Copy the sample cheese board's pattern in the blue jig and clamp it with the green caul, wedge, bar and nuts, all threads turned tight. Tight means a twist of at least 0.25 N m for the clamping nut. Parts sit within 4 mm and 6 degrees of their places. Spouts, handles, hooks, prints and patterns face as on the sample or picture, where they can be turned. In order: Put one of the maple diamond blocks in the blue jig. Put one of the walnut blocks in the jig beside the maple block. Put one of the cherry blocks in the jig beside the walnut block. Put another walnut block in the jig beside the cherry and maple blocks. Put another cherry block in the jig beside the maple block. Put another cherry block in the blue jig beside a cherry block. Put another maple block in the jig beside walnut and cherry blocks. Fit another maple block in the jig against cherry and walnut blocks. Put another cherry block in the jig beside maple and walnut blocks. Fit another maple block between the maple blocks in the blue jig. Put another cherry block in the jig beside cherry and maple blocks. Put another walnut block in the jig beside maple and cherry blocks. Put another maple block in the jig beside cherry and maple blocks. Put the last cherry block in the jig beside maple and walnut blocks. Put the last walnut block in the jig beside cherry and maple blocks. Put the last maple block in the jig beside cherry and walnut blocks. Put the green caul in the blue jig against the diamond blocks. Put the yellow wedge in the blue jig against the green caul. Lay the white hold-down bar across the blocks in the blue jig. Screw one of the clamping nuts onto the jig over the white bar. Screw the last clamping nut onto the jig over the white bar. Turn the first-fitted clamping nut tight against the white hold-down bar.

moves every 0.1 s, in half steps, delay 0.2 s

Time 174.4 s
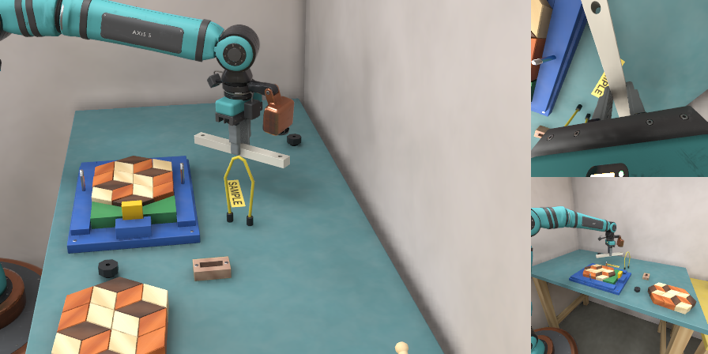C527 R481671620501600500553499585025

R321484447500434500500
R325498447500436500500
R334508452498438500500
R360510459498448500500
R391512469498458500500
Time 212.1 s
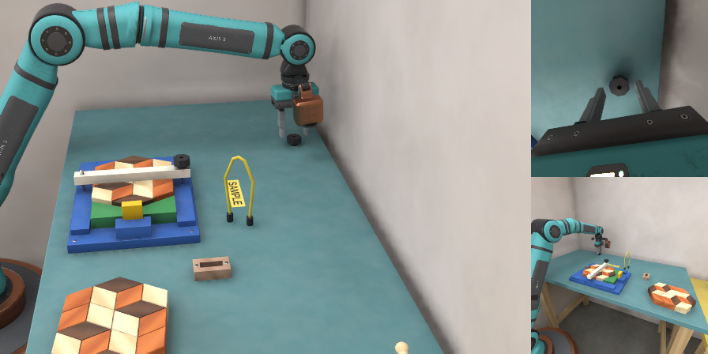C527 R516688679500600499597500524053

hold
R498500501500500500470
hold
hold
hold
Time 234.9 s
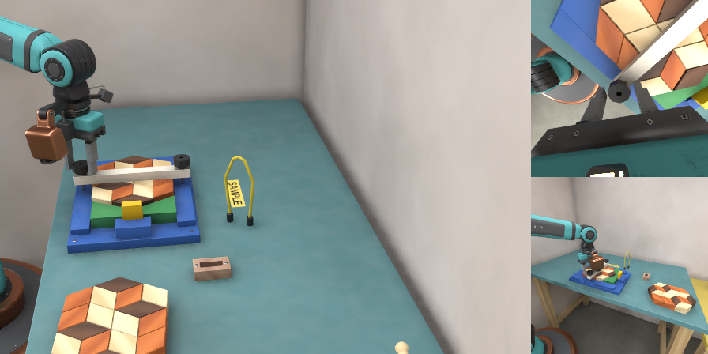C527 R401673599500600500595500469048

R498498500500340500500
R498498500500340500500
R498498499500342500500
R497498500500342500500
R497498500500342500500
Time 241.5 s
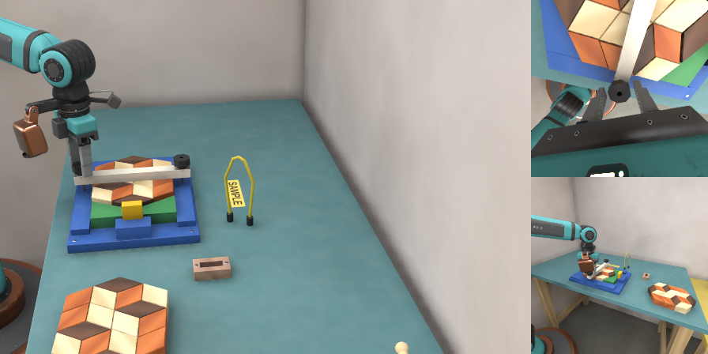C527 R401674599500600500575499434048

R498498501498342501500
R498498500500342500500
R498498500500342500500
R498498500500342500500
R497498501500342500500
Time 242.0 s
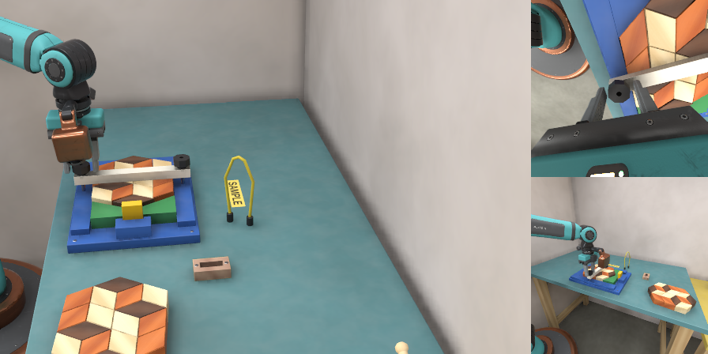C527 R401674600500600499598500521048

R497498500500342500500
R497498500500342500500
R497498499500342500500
R497498499500342500500
R498498500500340500500
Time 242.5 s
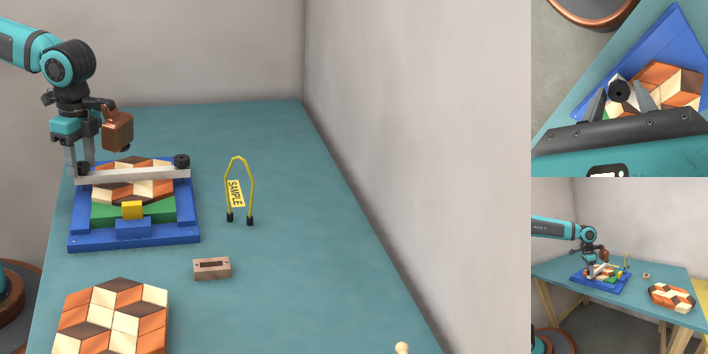C527 R401674600500600499532501595048

R498498500500340500500
R498498499500342500500
R498498499500342500500
R498498499499342502500
R500498500498342501500
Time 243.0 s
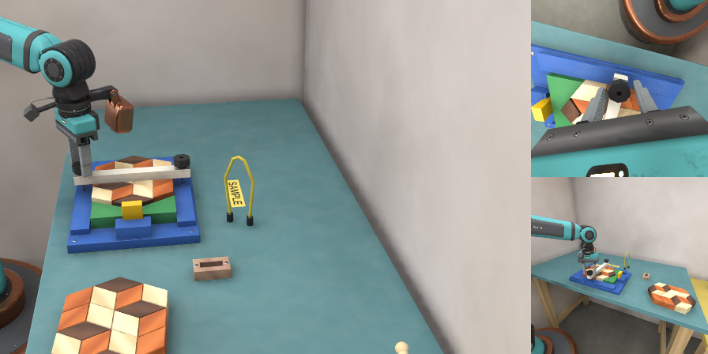C527 R401674600500600499434501575048

R498498501499342503500
R498498500500342502500
R498498500500348502500
R498498500500388500500
R498498499500432500500
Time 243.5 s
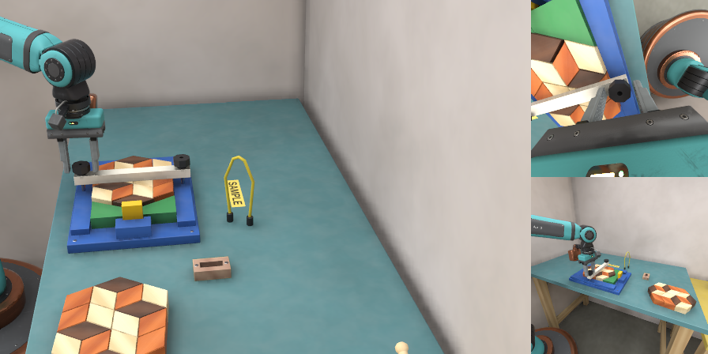C527 R401674600500600499404500472048

hold
hold
hold
hold
R497500500500516500474
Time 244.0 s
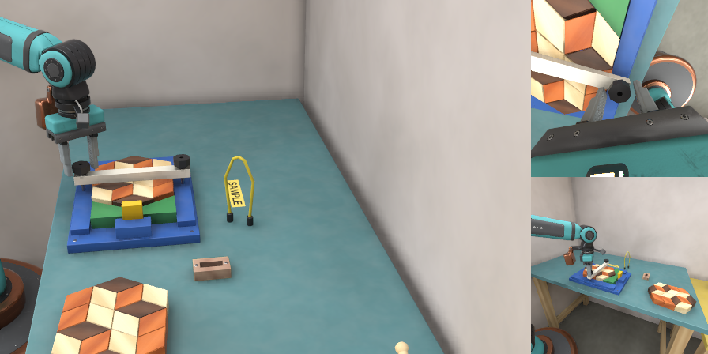C527 R401674599500600500422500437048

R497500500500536500500
R497500500500574500500
R499500502500610500500
R499500502501636498500
R499500502501648498500
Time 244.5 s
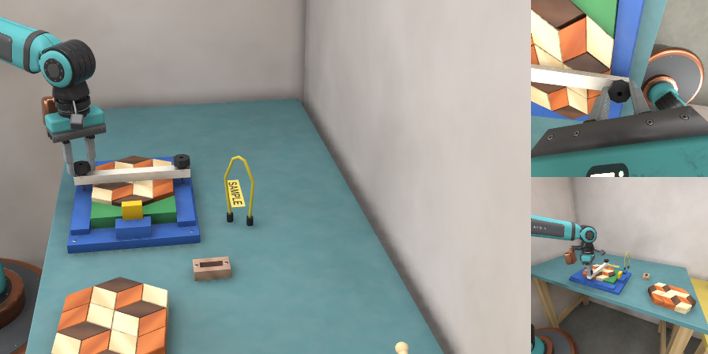C527 R401674599500600499408500462034

R498500500500652498500
R498500500500650498500
R498500500500630498500
R500500500499608498500
R500500500501590497500
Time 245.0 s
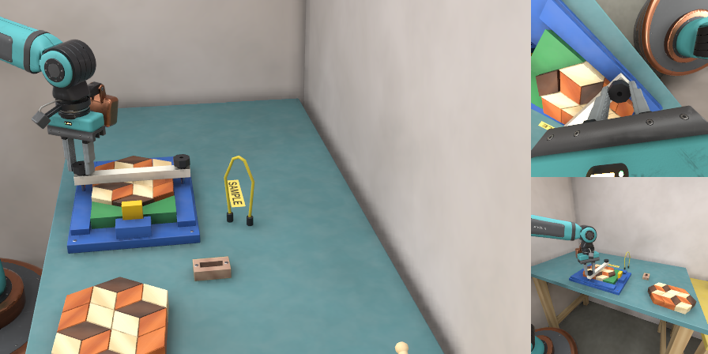C527 R400674599500600499411500546034

R500500500500582497500
R500500500500580497500
R500500500500578500500
R500500500500566500500
R498498499500486500500
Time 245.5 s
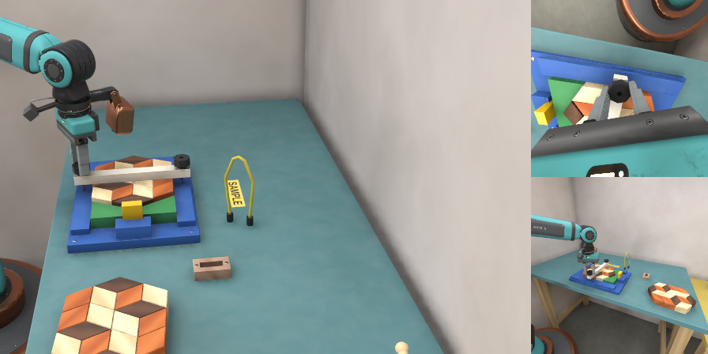C527 R400674599500600500451500587034

hold
hold
hold
hold
R498498499500508500500
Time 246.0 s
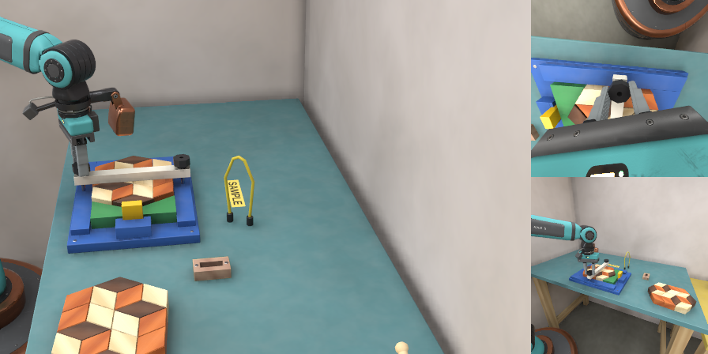C527 R400674599500600500454500589034

R498498499500524500500
R498498499500526500500
hold
R498498499500514500500
hold
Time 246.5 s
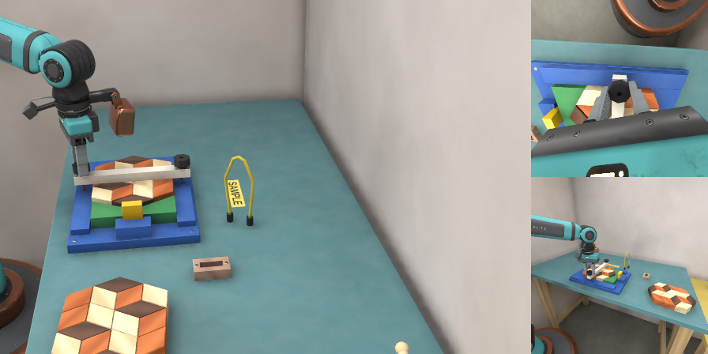C527 R400674599500600500458500591034

hold
hold
R498494499500502500515
R498490499
hold
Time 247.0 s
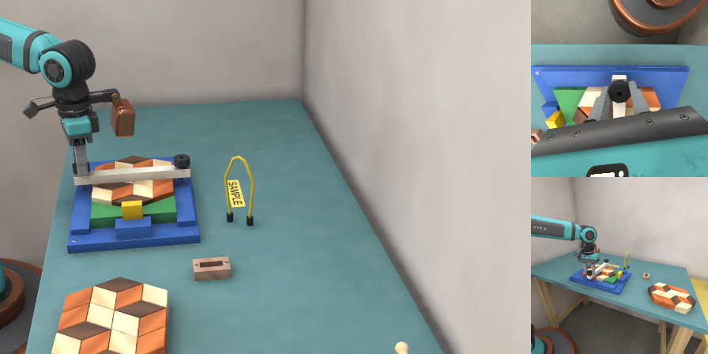C527 R400674599500600500462500593034

hold
hold
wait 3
R504468501
R516440504500502500500
R558428511500504500500
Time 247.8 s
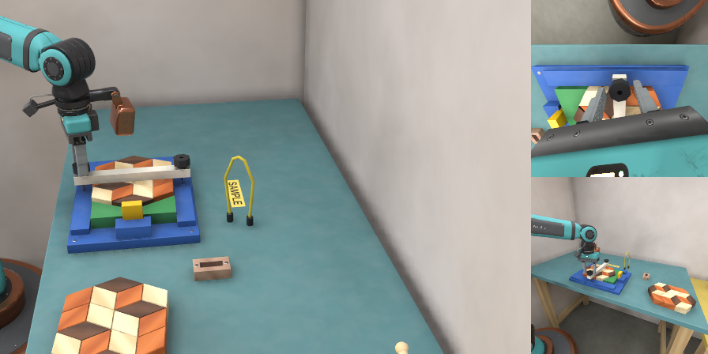C527 R400673599500600500463500593049

R605438516500508500500
R648460522500510500500
R670480525500512500500
R680492528500512500500
R679504529501512498500
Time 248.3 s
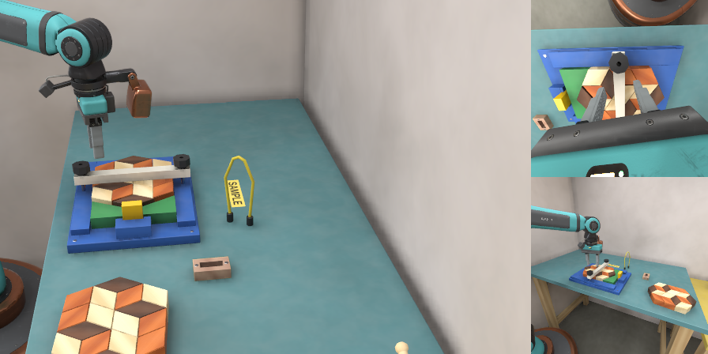C527 R413663601500600500465500594049

R666520528501512498500
R647538525501510498500
R603552518
R559558510501504498500
R521550506
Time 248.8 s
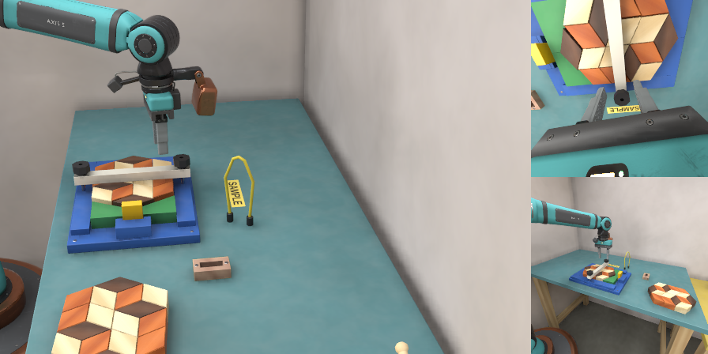C527 R445664606499600500473500596049

R503534503
R498518501
hold
hold
hold
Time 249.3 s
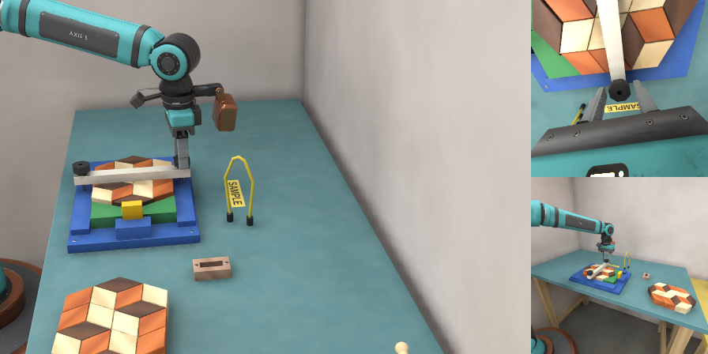C527 R453673608500600500474500597049

hold
R498498499500516500474
R498498499500534500500
R498498500500562500500
R498498500500584500500
R498498500500600500500
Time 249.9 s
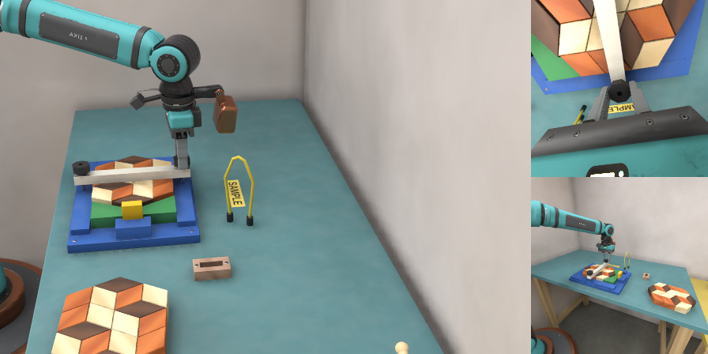C527 R453674608500600500483500599034

R498498500500610500500
R498498500500612500500
R498498501500612500500
R497498499500602500500
R497498499500592500500
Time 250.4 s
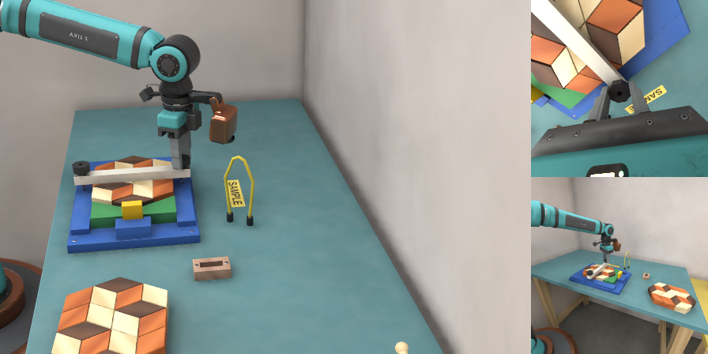C527 R453674608500600500539500592033

R497498500500582500500
R499498499500578500500
R498498499500576500500
R498498499500576500500
R498498499500576500500
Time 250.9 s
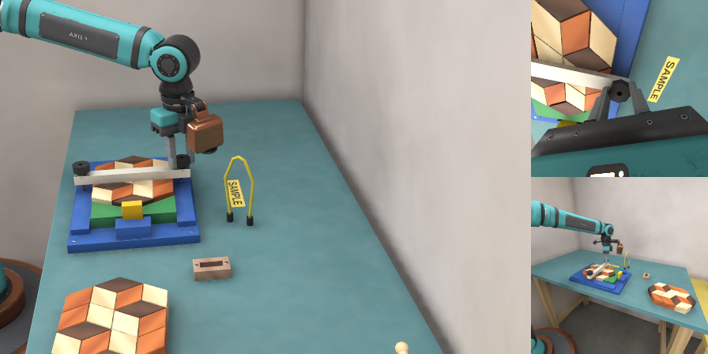C527 R453674608500600500587500549033

R498498499500576500500
R498498499500576500500
R498498500500574500500
R498498500500574500500
R498498500500574500500
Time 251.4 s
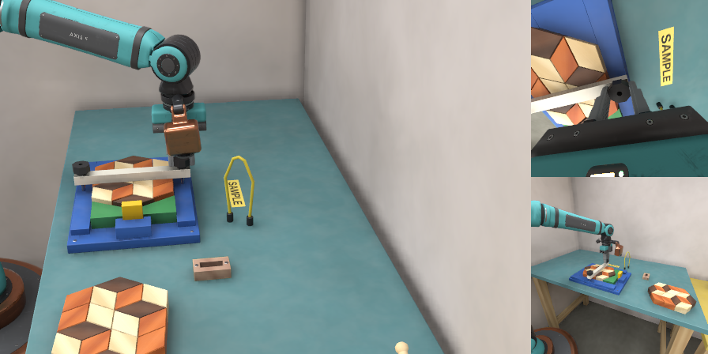C527 R453674608500600500600500508033

R498498500500576500500
R498498498500576500500
R497498499500576500500
R497498499500576500500
R497496499500576500500
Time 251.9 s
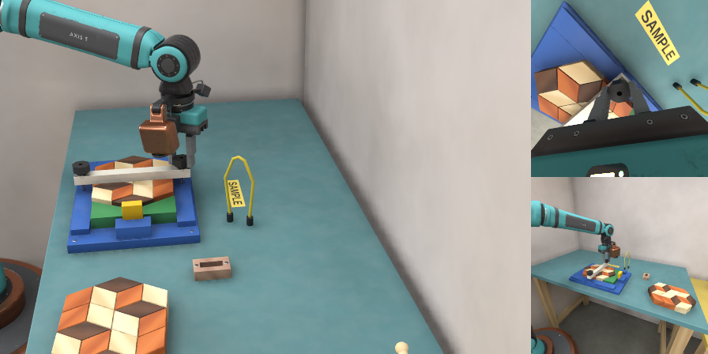C527 R453674608500600500592500461033

R497496499500576500500
R497496500499578498500
R499496499500578500500
R498496499500578500500
R498496499500580500500
